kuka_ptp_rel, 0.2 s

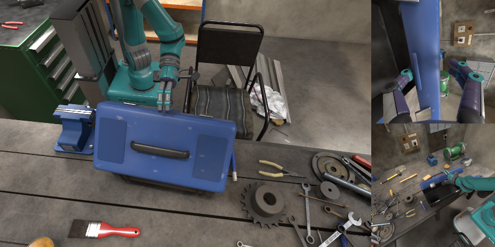R joints 48 1 107 -81 42 78, 270 -426 303, 5 -89 -45, -4 -45 89, 60, tips 0 -39 122, 10 35 123, -10 35 123. Torso joints 467. Camera 348 -773 728, -4 59 -81, 99 10 3

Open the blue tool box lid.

PTP_REL {A1 4.01, A2 2.84, A3 -6.45, A4 11.31, A5 -3.07, A6 -11.08}
GRIP(58.3)
